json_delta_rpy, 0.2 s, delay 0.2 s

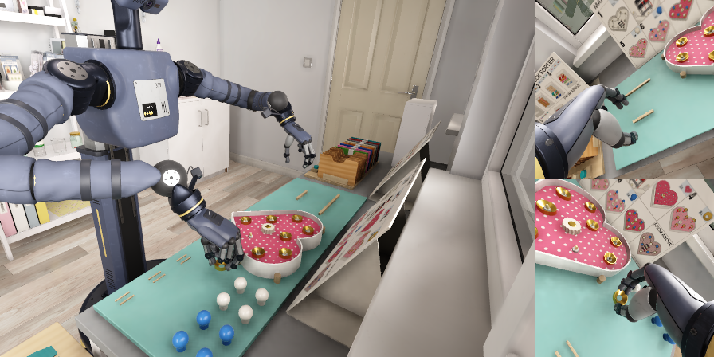R 518 -252 56, 0 0 -100, 97 26 0, 23, tips 15 25 125, 24 64 126, 6 63 126, -10 41 62, -21 40 56. L 521 245 142, 0 0 -100, -99 16 0, 56, tips 15 -11 124, 24 -82 126, 6 -82 125, -10 -40 66, -22 -39 59. Base. Camera 804 -716 489, -35 85 -39, 92 40 6

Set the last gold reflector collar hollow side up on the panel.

{"right": {"position": {"x": 1.3, "y": 42.3, "z": 3.0}, "rotation": {"roll": 0.0, "pitch": 0.4, "yaw": -6.3}, "grip": 0.09, "ring": {"ring_x": 0.1, "ring_y": 0.8, "ring_z": -1.5}, "little": {"little_x": -0.7, "little_y": 1.3, "little_z": -1.9}}}
